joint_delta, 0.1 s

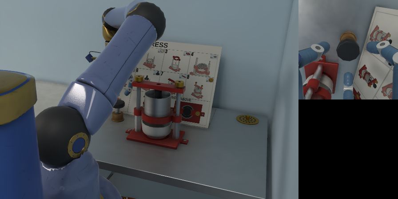R joints -150 -56 -114 74 -51 80 65, 610 36 112, 0 -1 -100, 85 -52 0, 68, tips 0 -42 147, 36 21 147, -36 21 147. Torso joints 541. Base. Camera -443 -235 510, 92 13 -37, 15 -99 3

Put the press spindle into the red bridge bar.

R509494507510491491464496t500504500i497498500m503498500 B500500500
